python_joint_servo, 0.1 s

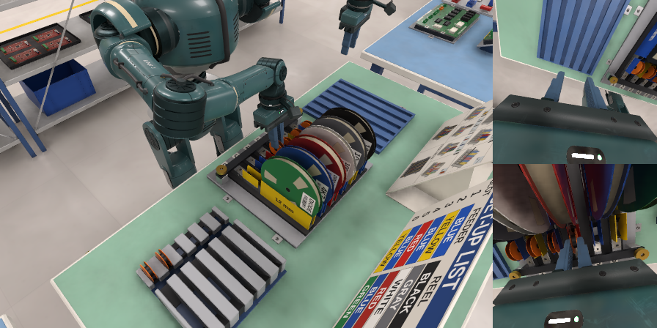R joints 97 16 -106 118 -103 77 -76, 359 -11 103, 20 0 -98, -1 -100 0, 11. L joints 105 87 -91 127 99 -101 47, 321 363 218, 1 1 -100, 11 -99 -1, 40. Torso joints 495. Base. Camera 733 -545 757, -44 48 -76, 73 68 1
right.servo_j([1.693, 0.285, -1.854, 2.062, -1.790, 1.345, -1.321])
right.gripper.move(0.011)
left.servo_j([1.838, 1.523, -1.585, 2.219, 1.720, -1.764, 0.815])
left.gripper.move(0.040)
torso.move(0.495)
base.move(0.000, 0.000, 0.000)

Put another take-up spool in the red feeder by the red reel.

right.servo_j([1.658, 0.282, -1.886, 2.052, -1.845, 1.318, -1.317])
right.gripper.move(0.000)
